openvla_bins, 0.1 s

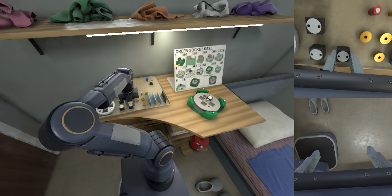R 420 574 103, 0 68 73, 20 72 -67, 110. L -107 42 640, 1 68 73, 97 -17 15, 29. Base. Head 78 47. Camera 1309, 0 -68 -73

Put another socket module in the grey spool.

128 128 128 128 128 128 255 130 123 123 128 128 128 0 128 128 128 128 128
